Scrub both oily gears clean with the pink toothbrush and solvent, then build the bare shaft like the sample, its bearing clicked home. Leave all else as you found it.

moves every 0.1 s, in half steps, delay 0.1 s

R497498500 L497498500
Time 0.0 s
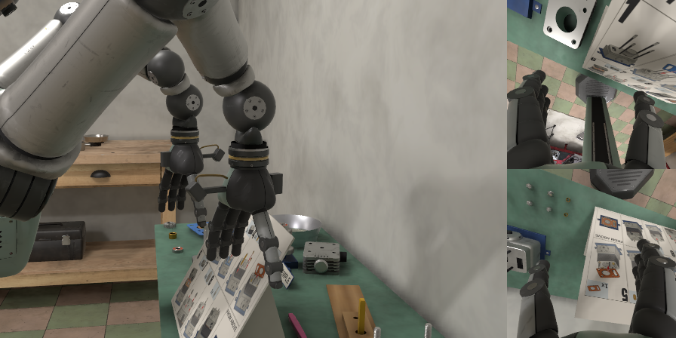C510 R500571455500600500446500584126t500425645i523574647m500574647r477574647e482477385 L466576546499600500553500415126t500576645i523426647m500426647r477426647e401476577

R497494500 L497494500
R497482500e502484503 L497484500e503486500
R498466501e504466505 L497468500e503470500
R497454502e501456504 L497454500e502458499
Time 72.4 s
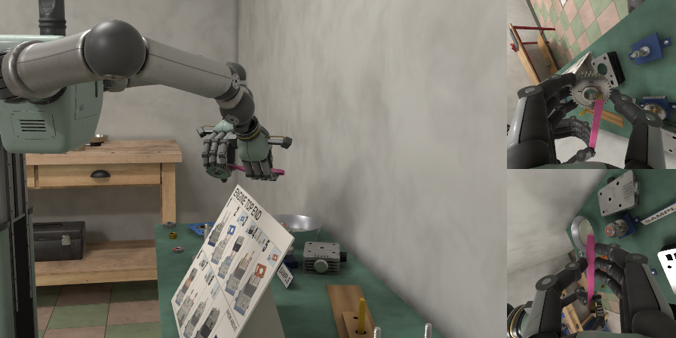C510 R510559597531569566479572434007t500486644i523512646m500511645r477509646e442493492 L480563609480573434531568566057t500536645i523469646m500462647r477471645e452499720

hold
hold
hold
R505490504
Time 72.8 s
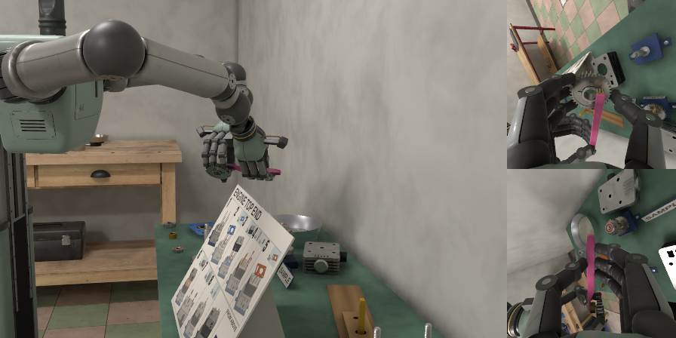C510 R508559598531569566479572434007t500486644i523512646m500511645r477509646e442493491 L480563609480573434531568566057t500536645i523469646m500462647r477471645e452499720

R515480506
R537474502
R554474494
R566480485
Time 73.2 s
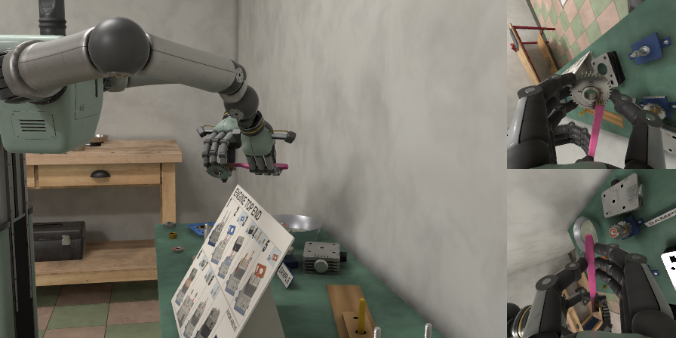C510 R514556598531569566479572434007t500486644i523511645m500511645r477511646e444491493 L480563609480573434531568566057t500536645i523469646m500462647r477472645e452499720

R569484478 L497498500
R557488479
R538492487500500497500
R515494493
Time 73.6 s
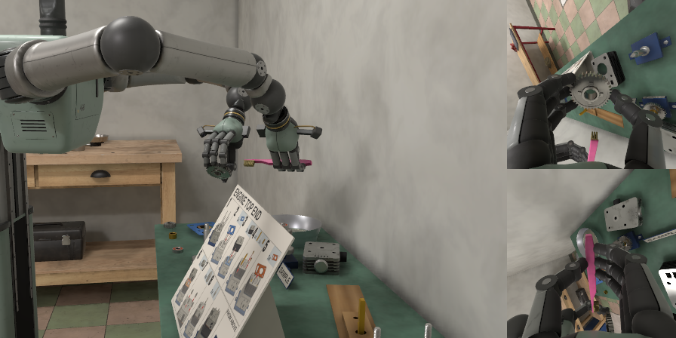C510 R528553594531569566480572434007t500486644i523511645m500511645r477511646e447490498 L480563609480573434531568566057t500536645i523469646m500462647r477472645e452499720

hold
hold
hold
L494508502508502497500
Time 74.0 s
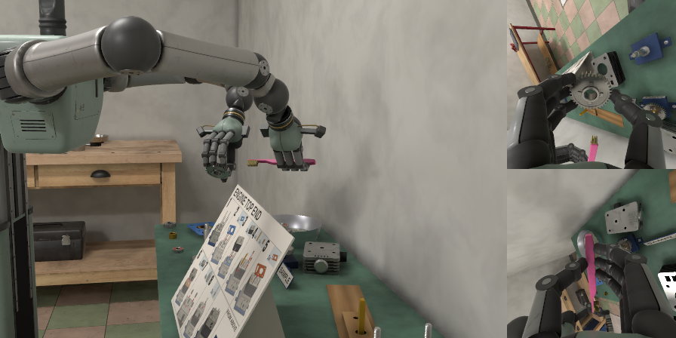C510 R529553594531568566480573434007t500486644i523511645m500511645r477511646e448491498 L480563609480573434531568566057t500536645i523469646m500462647r477472645e452499720

L490522503517504492500
L483540501531506484500r500504500
Ri500478488r500482491 L476556501543510480500
L468574501555514476500
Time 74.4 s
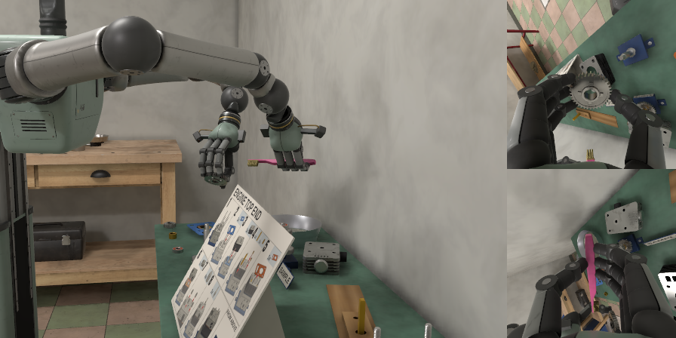C510 R529553594531568566480572434007t500486644i523511645m500511645r477511646e448491498 L478570610484584448539554575057t500536645i523469646m500462647r477471646e455497716

L467584503561514474500e552466377
L470578503556514478500e545476368
L475568504547512482500e534490376
R498498501 L484548505532508489500
